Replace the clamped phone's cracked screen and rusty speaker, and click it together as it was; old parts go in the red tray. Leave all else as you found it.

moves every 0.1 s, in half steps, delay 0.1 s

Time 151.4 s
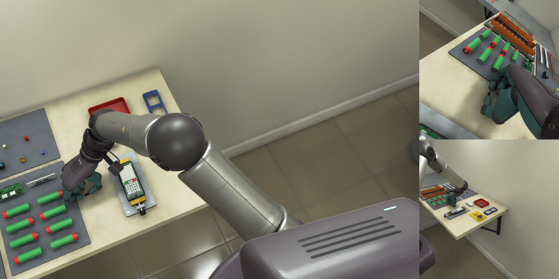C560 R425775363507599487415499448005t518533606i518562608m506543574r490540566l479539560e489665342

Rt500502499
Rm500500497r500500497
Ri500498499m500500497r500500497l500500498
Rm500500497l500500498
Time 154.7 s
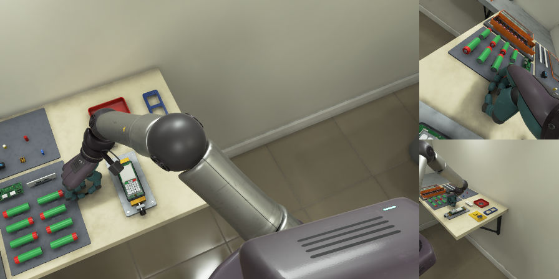C560 R426774363507599488414500448001t518535606i518559607m507544568r490541560l479540555e490663341

R510462505
R521446517500504500500
R542444538500510500500
R565454561500516500500
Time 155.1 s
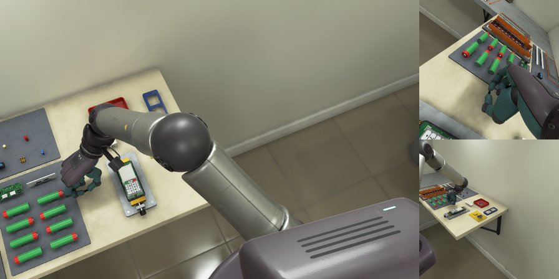C560 R427767365507599488414500449001t518535606i518559607m507544568r490541560l479540555e494659340

R586474580500520500500
R595492589498520500500e542486536
R586504580498518500500
R565514561500512500500
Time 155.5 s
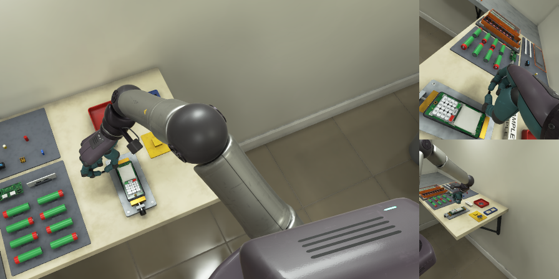C560 R441763378506599487409500459001t518535606i518559607m507544568r490541560l479540555e501656345

R542516536
hold
hold
hold
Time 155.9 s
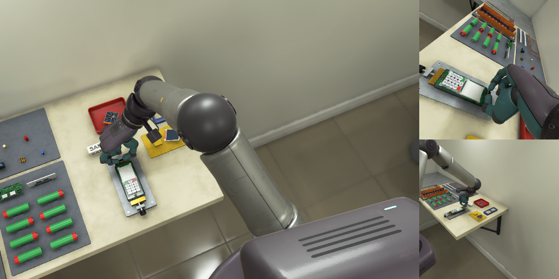C560 R448766384505599487407500463001t518535606i518559607m507544568r490541560l479540555e502657347

hold
R504504494
R505510488
R505514488
R506514492
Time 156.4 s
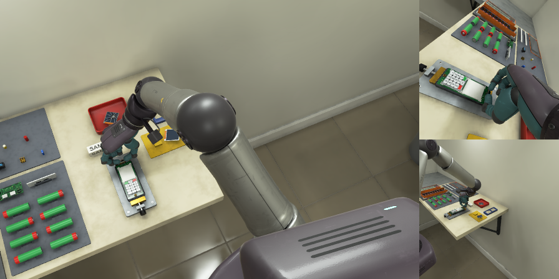C560 R448767383505599487407500463001t518535606i518559607m507544568r490541560l479540555e502657347

R504510498
R502508500
R502504500
R502502500
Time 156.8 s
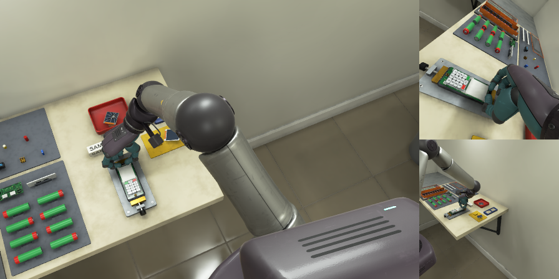C560 R448769382505599487407500463001t518535606i518559607m507544568r490541560l479540555e501657348

hold
hold
Rt500501499i500499500
Rt500501500i500500501
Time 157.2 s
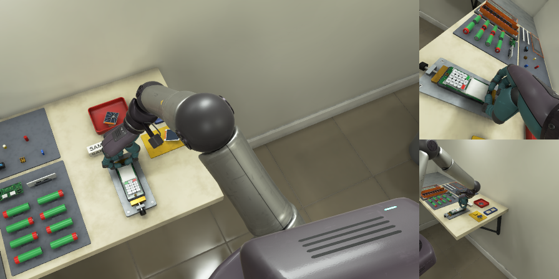C560 R448769382505599487407500463002t518535606i518559607m507544568r490541560l479540555e501657348

Rt500498500i500502500
Rt500497500i500503500
hold
hold
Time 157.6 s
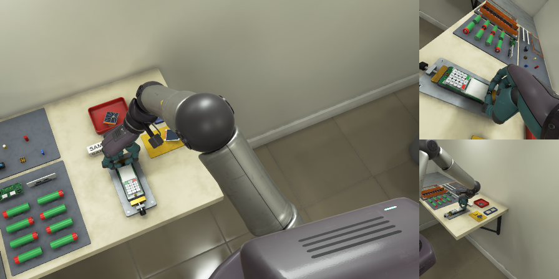C560 R448769382505599487407500463004t517533606i518560607m507544568r490541560l479540555e501657348

R502498498
R502492498i499501501
R502486500i499501501
R502480504m500500501r500500501l500500501
R500480506m500499504r500500502l500500502
